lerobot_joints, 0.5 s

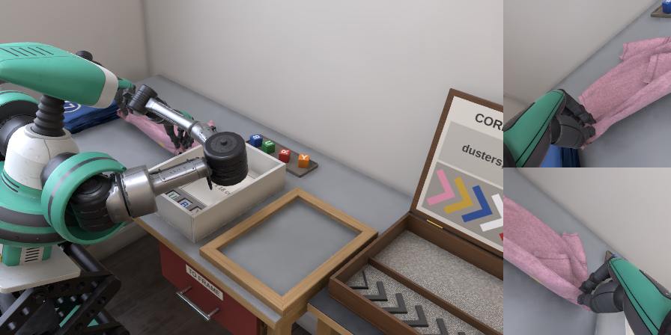R joints 119 27 -86 121 -121 94 -90, 504 18 60, 8 1 -100, 100 2 8, 0, tips 16 38 126, 22 52 126, 9 54 127, -12 47 121, -27 49 109. L joints 82 90 -48 136 70 -72 50, 500 285 61, 7 -1 -100, -100 -2 -7, 0, tips 15 -40 124, 22 -51 126, 2 -48 124, -12 -47 122, -28 -49 109. Torso joints 89. Base. Camera -276 -1080 873, 58 59 -56, 72 -69 2
{"right_j1.pos": 119.5, "right_j2.pos": 27.4, "right_j3.pos": -86.1, "right_j4.pos": 120.9, "right_j5.pos": -120.8, "right_j6.pos": 93.6, "right_j7.pos": -89.5, "right_grip.pos": 0, "right_thumb_x.pos": 16.1, "right_thumb_y.pos": 37.9, "right_thumb_z.pos": 126.0, "right_index_x.pos": 22.0, "right_index_y.pos": 52.0, "right_index_z.pos": 126.2, "right_middle_x.pos": 8.6, "right_middle_y.pos": 53.6, "right_middle_z.pos": 127.4, "right_ring_x.pos": -12.5, "right_ring_y.pos": 47.2, "right_ring_z.pos": 121.2, "right_little_x.pos": -27.3, "right_little_y.pos": 49.0, "right_little_z.pos": 109.3, "left_j1.pos": 82.4, "left_j2.pos": 90.1, "left_j3.pos": -47.9, "left_j4.pos": 135.6, "left_j5.pos": 69.9, "left_j6.pos": -71.5, "left_j7.pos": 49.9, "left_grip.pos": 0, "left_thumb_x.pos": 14.7, "left_thumb_y.pos": -40.0, "left_thumb_z.pos": 124.2, "left_index_x.pos": 22.4, "left_index_y.pos": -51.3, "left_index_z.pos": 126.0, "left_middle_x.pos": 2.2, "left_middle_y.pos": -47.7, "left_middle_z.pos": 124.2, "left_ring_x.pos": -12.4, "left_ring_y.pos": -47.1, "left_ring_z.pos": 122.0, "left_little_x.pos": -28.0, "left_little_y.pos": -49.1, "left_little_z.pos": 109.3, "t1.pos": 89.1, "forward.pos": 0.0, "left.pos": 0.0, "turn_left.pos": 0.0}

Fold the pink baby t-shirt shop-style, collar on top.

{"right_j1.pos": 116.9, "right_j2.pos": 27.7, "right_j3.pos": -87.2, "right_j4.pos": 125.5, "right_j5.pos": -119.4, "right_j6.pos": 95.0, "right_j7.pos": -85.4, "right_grip.pos": 0, "right_thumb_x.pos": 20.1, "right_thumb_y.pos": 82.0, "right_thumb_z.pos": 101.5, "right_index_x.pos": 18.2, "right_index_y.pos": 27.4, "right_index_z.pos": 114.2, "right_middle_x.pos": 5.3, "right_middle_y.pos": 38.2, "right_middle_z.pos": 119.2, "right_ring_x.pos": -12.5, "right_ring_y.pos": 47.1, "right_ring_z.pos": 121.1, "right_little_x.pos": -27.2, "right_little_y.pos": 49.0, "right_little_z.pos": 109.3, "left_j1.pos": 79.8, "left_j2.pos": 96.2, "left_j3.pos": -50.0, "left_j4.pos": 140.9, "left_j5.pos": 71.1, "left_j6.pos": -68.6, "left_j7.pos": 51.9, "left_grip.pos": 0, "left_thumb_x.pos": 20.7, "left_thumb_y.pos": -77.1, "left_thumb_z.pos": 103.0, "left_index_x.pos": 18.8, "left_index_y.pos": -27.9, "left_index_z.pos": 114.5, "left_middle_x.pos": 5.3, "left_middle_y.pos": -38.7, "left_middle_z.pos": 119.0, "left_ring_x.pos": -12.4, "left_ring_y.pos": -47.9, "left_ring_z.pos": 121.9, "left_little_x.pos": -27.9, "left_little_y.pos": -49.0, "left_little_z.pos": 109.3, "t1.pos": 89.1, "forward.pos": 0.2, "left.pos": -0.1, "turn_left.pos": 0.0}
